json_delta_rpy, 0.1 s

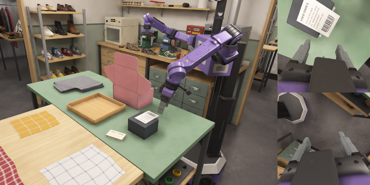R 513 -297 309, 1 16 -99, 99 -10 -1, 79. L 515 549 138, 19 -12 -97, -50 -87 1, 72. Base. Camera 730 1412 607, -9 -91 -41, -100 8 5

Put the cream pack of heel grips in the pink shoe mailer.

{"right": {"position": {"x": 2.2, "y": -1.9, "z": -3.0}, "rotation": {"roll": 0.2, "pitch": -0.3, "yaw": 1.6}}, "left": {"position": {"x": 4.0, "y": 10.7, "z": -0.9}, "rotation": {"roll": 0.0, "pitch": -0.2, "yaw": 0.4}}}
